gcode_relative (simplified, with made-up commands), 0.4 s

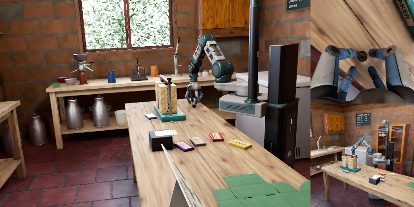R 574 -90 56, 0 1 -100, 86 -51 0, 52, tips 0 -36 158, 35 0 158, 0 35 157, -36 0 158. Base. Camera -838 1658 567, 71 -66 -22, -69 -72 -5

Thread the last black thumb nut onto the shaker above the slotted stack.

G91 G1 X0.1 Y-0.1 Z-17.3 A0.0 B0.0 C0.0 S53.1
